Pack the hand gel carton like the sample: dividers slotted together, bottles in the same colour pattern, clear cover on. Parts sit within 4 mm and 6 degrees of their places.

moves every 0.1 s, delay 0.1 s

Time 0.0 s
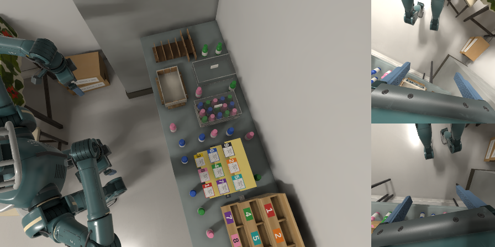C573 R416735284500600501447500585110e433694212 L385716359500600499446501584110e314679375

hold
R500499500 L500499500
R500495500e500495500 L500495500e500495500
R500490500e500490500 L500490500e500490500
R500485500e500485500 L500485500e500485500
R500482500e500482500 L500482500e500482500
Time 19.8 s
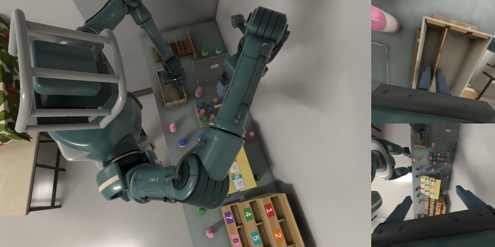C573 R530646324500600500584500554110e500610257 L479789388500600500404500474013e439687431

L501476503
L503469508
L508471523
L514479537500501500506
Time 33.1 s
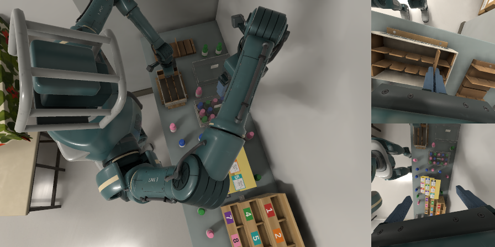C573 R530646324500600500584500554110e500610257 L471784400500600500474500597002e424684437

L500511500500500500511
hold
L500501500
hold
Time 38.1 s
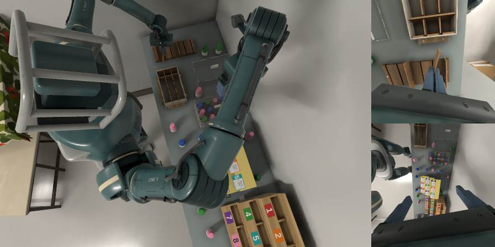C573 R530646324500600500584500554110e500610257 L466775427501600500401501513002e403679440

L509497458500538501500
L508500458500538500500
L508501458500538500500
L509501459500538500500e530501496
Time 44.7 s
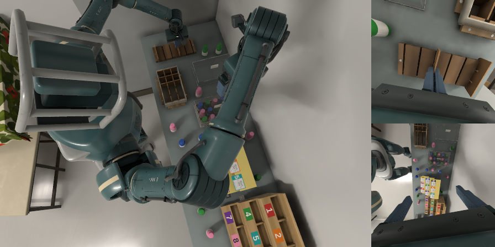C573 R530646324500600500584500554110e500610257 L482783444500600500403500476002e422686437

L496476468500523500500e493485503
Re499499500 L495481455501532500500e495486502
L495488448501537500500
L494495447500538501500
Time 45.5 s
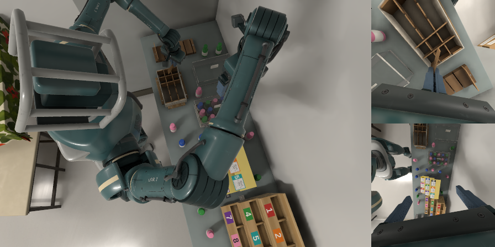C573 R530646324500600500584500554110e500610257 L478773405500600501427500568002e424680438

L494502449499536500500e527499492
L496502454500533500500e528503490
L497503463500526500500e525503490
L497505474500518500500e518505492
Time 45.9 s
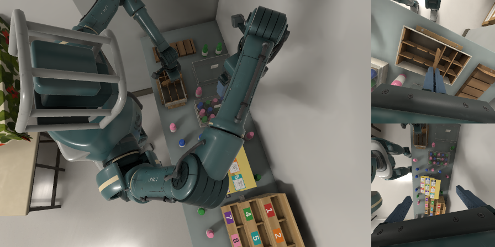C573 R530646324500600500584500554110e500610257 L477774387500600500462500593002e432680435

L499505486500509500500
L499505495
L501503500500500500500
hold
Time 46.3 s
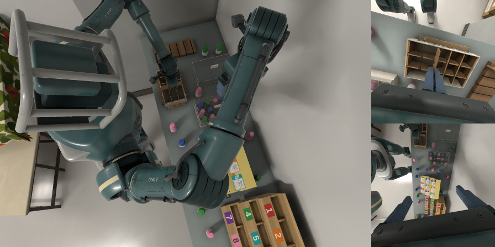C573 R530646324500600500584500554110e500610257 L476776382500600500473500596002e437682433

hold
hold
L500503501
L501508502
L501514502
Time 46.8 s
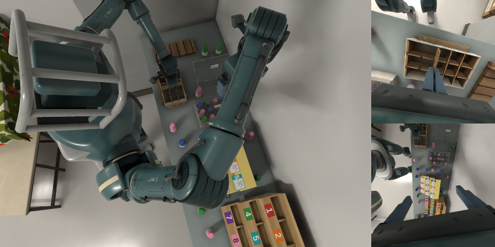C573 R530646324500600500584500554110e500610257 L476777382500600500473500596002e437682433

L500518501
L500521500
L500522500
L500518500
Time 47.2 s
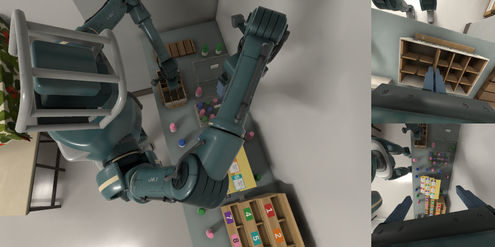C573 R530646324500600500584500554110e500610257 L476785383500600500473500596002e439686431

L500511500500501500511
L500505500
hold
hold
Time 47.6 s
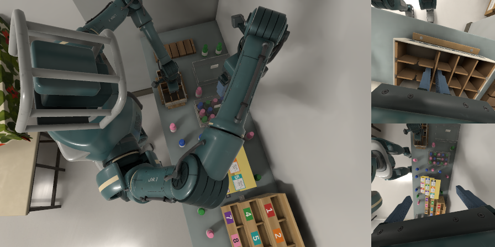C573 R530646324500600500584500554110e500610257 L476789383500600500474500597013e440689430

L500499500
L500494500
L500487500500499500500
L500476501500498500500
L498468504500496500500
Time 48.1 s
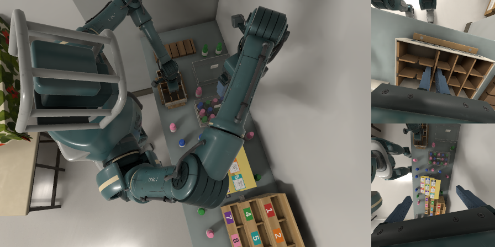C573 R530646324500600500584500554110e500610257 L476786383500600500474500597013e439688431

L495470513500490500500
L491478522500483500506
L486489532500474500500e466489513
L483496540500468500500
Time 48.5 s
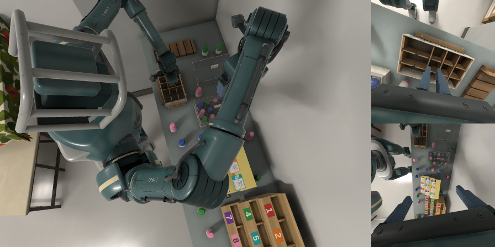C573 R530646324500600500584500554110e500610257 L474774389500600500457500590019e428680436

L482500544500464500500
L481501545499463500500
L481501545500463500500
L481500545500463500500
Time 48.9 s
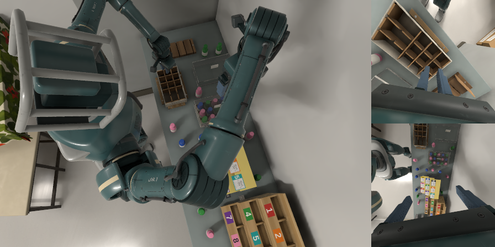C573 R530646324500600500584500554110e500610257 L467774405500600500422500562019e414679439

L481500544500463500500
L481501544500463500500
L482502542500465500500
L485502539500469500500
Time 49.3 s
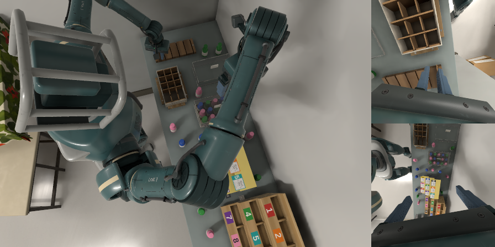C573 R530646324500600500584500554110e500610257 L458774425500600500400500507019e395679440

L488503530500476500500
L491504520500483500500
L495505511500491500500e499499500
L499505504e504497501
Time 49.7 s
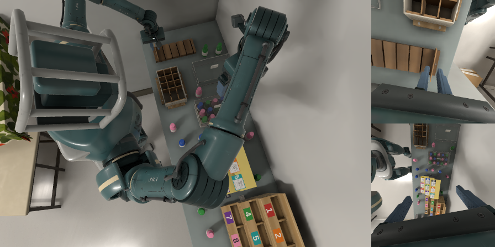C573 R530646324500600500584500554110e500610257 L454775436500600500403500476019e391679439

Le505498501
hold
hold
hold
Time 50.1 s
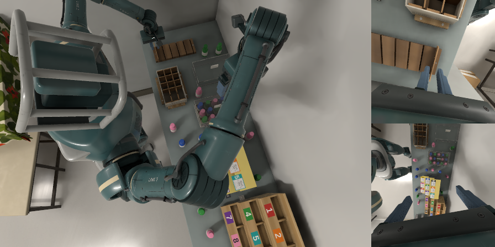C573 R530646324500600500584500554110e500610257 L453777437500600500403500474019e393678439

L500503499
L500507499
L501511499
L501513499
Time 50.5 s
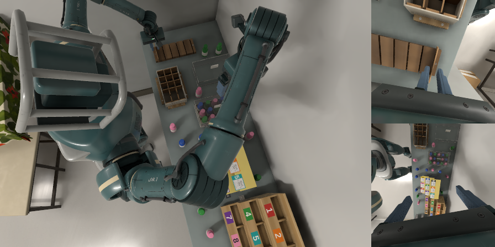C573 R530646324500600500584500554110e500610257 L454779437500600500403500474019e394679439

L500516500
L500519500
L500516500
L500510499500500500481
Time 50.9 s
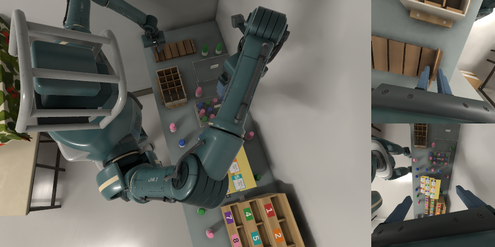C573 R530646324500600500584500554110e500610257 L454785437500600500403500474019e397681440

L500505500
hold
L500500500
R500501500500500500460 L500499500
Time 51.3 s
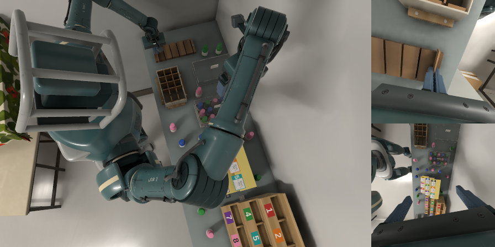C573 R530646324500600500584500554110e500610257 L454787437500600500403500474003e399682440

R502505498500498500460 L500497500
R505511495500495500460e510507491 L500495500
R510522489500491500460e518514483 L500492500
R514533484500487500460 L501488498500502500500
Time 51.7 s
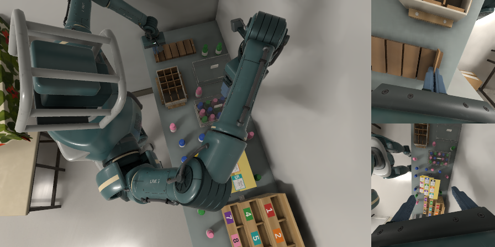C573 R532651322500600500580500559081e504613254 L454785437500600500403500474003e397681440

R518543480500483500460 L503480492500506500500
R520548478500480500465 L507474483500512500500
R521551477500479500500e517524475 L513476468501523500500
R522552477500479500500e515525476 L518481455501532501500
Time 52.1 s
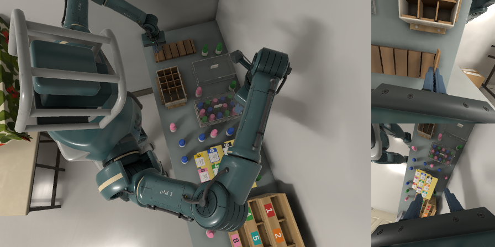C573 R539670313500600500562500579045e512622243 L457776429501600500400501492002e396678440

R522552476500479500500e517530477 L520489448500537501500
R521551476500479500500e518535477 L521495447500538501500
R521551476500480500500 L521499446500539500500
R522551477500480500500 L522500445500539500500
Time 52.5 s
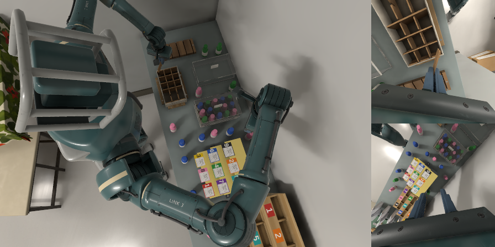C573 R549691303500600500535500594037e519636234 L465773407500600501411500545002e411679440

R521550477500479500500 L521500446499538500500
R521550477500479500500e509535483 L521501447499537500500
R521551477501479500500e507534485 L520501449500536500500
R522552476501479500500e505528488 L519502452500533500500e552502481
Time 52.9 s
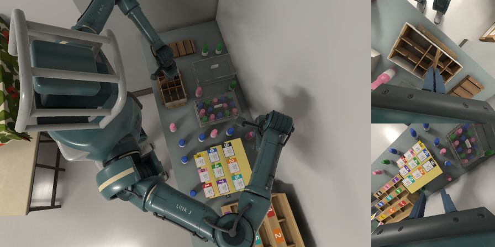C573 R556710295500600500510500600037e522646229 L473773388500600500442500581002e426680437

R522551476500479499500 L515503462500526500500
R521550477500479499500e504529492 L511504474499518500500
R521551477500479500500 L505505487499510500500
R521551477500480500500 L502505496
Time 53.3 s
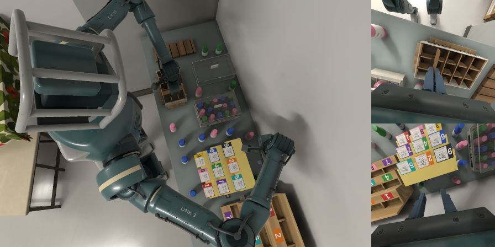C573 R567734284500600500476500597037e524661224 L479775374500600500474500596002e445682429

R522551477500480499500 L500504500
R521550478500479499500
R519548480500481499500
R516544482500484500500
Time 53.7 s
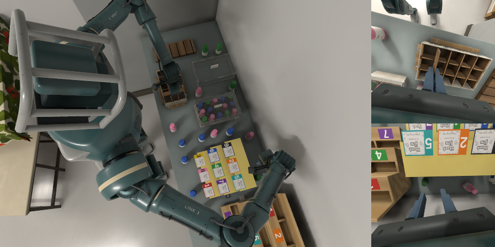C573 R574753275500600500452500588037e525668225 L479776374500600500474500597002e445683428

R512536487500488500500e505514509
R507525493500493499500
R503515497500497499500
R500508499
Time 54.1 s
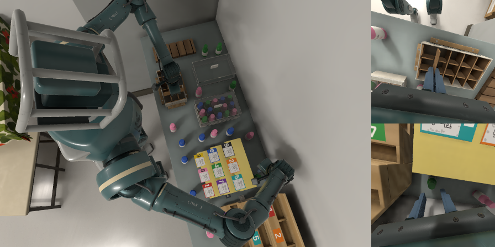C573 R579767270500600500440500580037e527675229 L479776374500600500474500597002e445683428

hold
hold
hold
R499500499500503500500 L500502500
R498501498500507500500 L500506499
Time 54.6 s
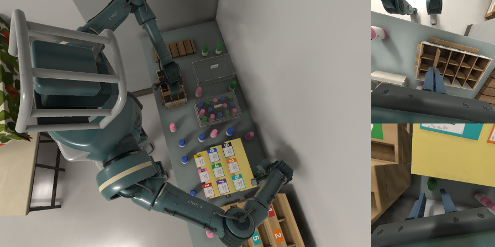C573 R579768270500600500440500580037e527676229 L479776374500600500474500596002e445683429

R496501497500512500500 L500510499
R494502496500515500500 L500512500
R495505497500512500500 L500515500
R497510498500506500500 L500518499
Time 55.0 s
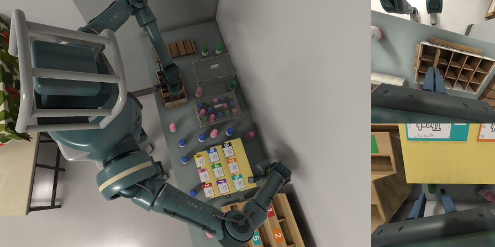C573 R577769269500600500454500589037e527676228 L479780374500600500474500596002e445685428

R499515499500502500500 L500518500
R500517500 L500516500
R500514500 L500510500
R500511500500500500463 L500506500500500500511
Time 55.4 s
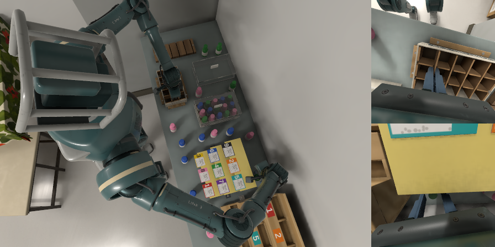C573 R576775269500600500457500590037e527679228 L479787373500600500474500597002e446689426

R501506500 L500503500
hold
hold
hold
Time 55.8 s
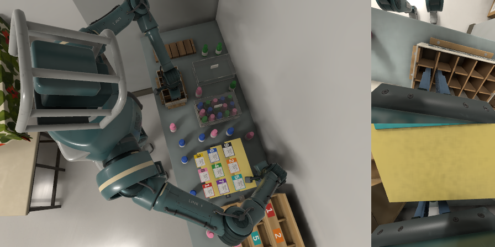C573 R576777269500600500457500590019e527680230 L478788373500600500474500597013e447691426

hold
R500498500 L500499500
R500493500 L500494500
R500486500e499491496 L500486500
R500473500e498484493 L500474501
R500460500 L499462502
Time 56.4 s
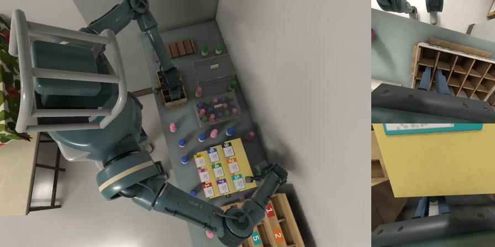C573 R576774269500600500458500591019e527679229 L478786373500600500474500596013e446689427

R499448501 L496452509
R498443502 L492449518500501500500
R496439506e492477488 L488453531
R490442512e493477492 L484464542
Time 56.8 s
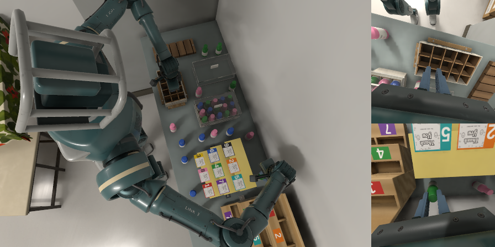C573 R576751269501600500458500591019e523668221 L477765378500600500474500597013e435674434

R481450523500501501500 L481479550
R472460532500502501500 L479489555e441489513
R466475539500502500500 L478496556e445496507
R463486544500502500500 L479499557e443505504
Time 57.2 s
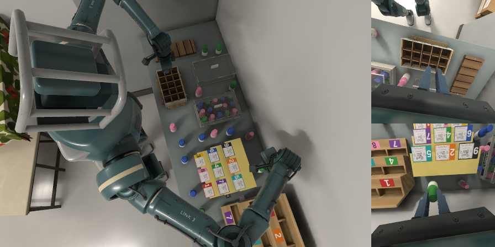C573 R569733277500600500459500591019e522662221 L470757396500600499474501597013e417670439

R461495546500502501500 L478502557e446511500
R460498547500502501500 L478502557
R460500547500502500500 L481502550
R460501547500503500500e511491534 L484503542
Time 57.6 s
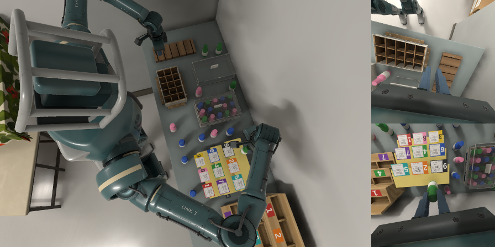C573 R553729296500600500461500592019e525658228 L461757420500600499474501597013e394673440

R461501546e510490538 L490506529
R460500547501502501500e509492541 L494507517
R460500547501503501500e507493544 L498504507
R460500546500503500500e505494547 L499501502
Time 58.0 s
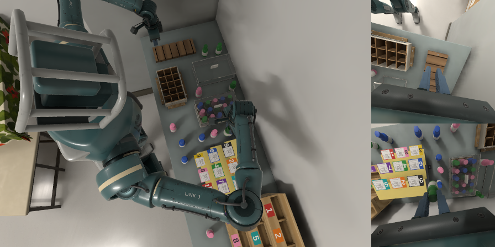C573 R534730318500600500465500594019e530654249 L456759433500600499474501597013e387674438

R460499547500502500500e502494550
R460499547500502500500e499496552 L500500500
R460500547501502500500e495497552
R461500546501502500500e491498552
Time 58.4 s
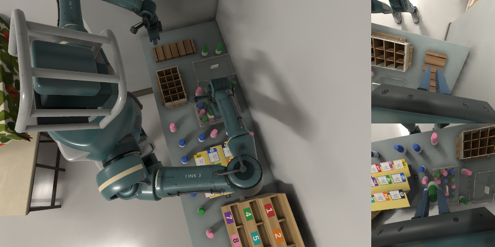C573 R520729335500600499468501595019e531652265 L456759433500600500474500597013e387674438

R461500547501502500500e488500552
R461503546500503500500e484503553
R462511545e482508551
R465521541500502500500e480515549
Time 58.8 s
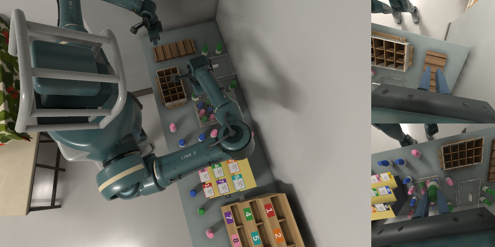C573 R503730355500600500471500596019e526652287 L456759433500600500474500597013e387674438

R471535534501502500500e482523542
R479547525e485529533
R488553515e489532524
R495551507e493530515
